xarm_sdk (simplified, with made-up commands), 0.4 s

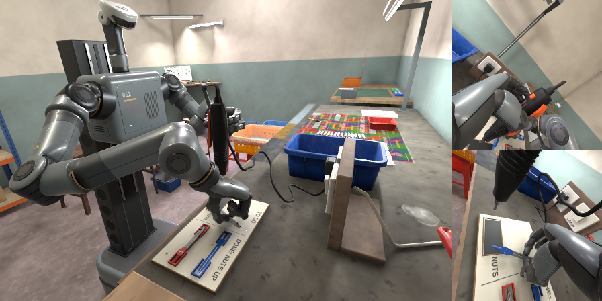R 621 -266 18, -1 -2 -100, 68 73 -2, 0, tips 17 34 108, 24 52 109, 6 45 64, -14 43 57. L 550 -165 220, 14 -99 -3, -99 -14 0, 40, tips 16 -18 124, 26 -75 124, 6 -75 125, -13 -39 59. Base. Camera 816 -664 370, -42 83 -37, 90 43 -5
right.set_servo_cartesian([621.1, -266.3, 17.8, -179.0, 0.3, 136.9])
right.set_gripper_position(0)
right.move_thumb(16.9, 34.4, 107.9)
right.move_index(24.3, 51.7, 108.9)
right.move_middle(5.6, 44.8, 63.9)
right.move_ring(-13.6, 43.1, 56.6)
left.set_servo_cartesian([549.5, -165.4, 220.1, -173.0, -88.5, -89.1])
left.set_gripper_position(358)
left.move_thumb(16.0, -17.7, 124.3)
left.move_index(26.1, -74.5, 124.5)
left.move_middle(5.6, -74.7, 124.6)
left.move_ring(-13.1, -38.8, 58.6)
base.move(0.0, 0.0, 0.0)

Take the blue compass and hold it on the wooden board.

right.set_servo_cartesian([632.7, -268.6, 18.4, -179.4, 0.2, 123.8])
right.move_thumb(19.1, 44.3, 101.9)
right.move_index(24.3, 47.5, 107.5)
right.move_middle(5.6, 44.8, 64.7)
right.move_ring(-13.5, 43.1, 56.5)
left.set_servo_cartesian([549.0, -165.2, 221.2, -168.6, -88.6, -93.5])
left.set_gripper_position(223)
left.move_thumb(19.2, -36.3, 121.0)
left.move_index(25.1, -64.9, 122.9)
left.move_middle(5.6, -66.8, 122.6)
left.move_ring(-13.4, -39.5, 58.2)
